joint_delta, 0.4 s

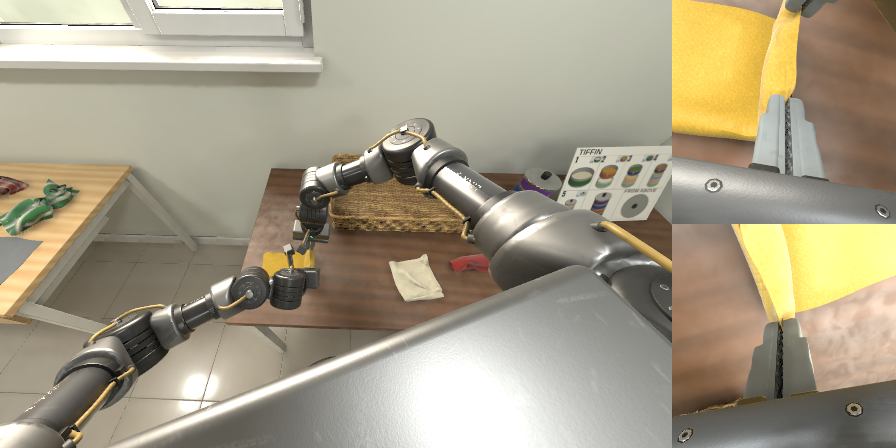R joints 79 9 -116 79 -52 -9 1, 537 -72 97, 10 11 -99, 36 92 14, 2. L joints 40 14 -82 102 -31 -71 99, 449 -37 101, 53 -27 -80, -36 -93 8, 2. Torso joints 900. Base. Camera 119 -24 786, 56 -19 -81, -32 -95 0

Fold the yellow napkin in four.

R493458511454523493496498 L514585496536550586488498
